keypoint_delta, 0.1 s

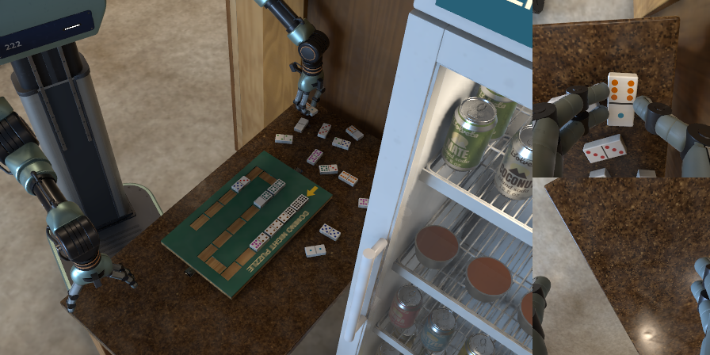R -385 1287 691, 0 100 0, 88 0 48, 126, tips 0 -75 146, 12 74 147, -12 74 147. L 131 1357 1376, 0 100 0, 73 0 68, 21, tips 0 20 146, 12 -18 147, -12 -19 147. Base. Camera 1398, 0 78 63, 100 0 0

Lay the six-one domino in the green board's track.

R500500500500500500500500499i500500500m500500500 L481500465491499489510499513t500488495i500510497m500509497 B500500500
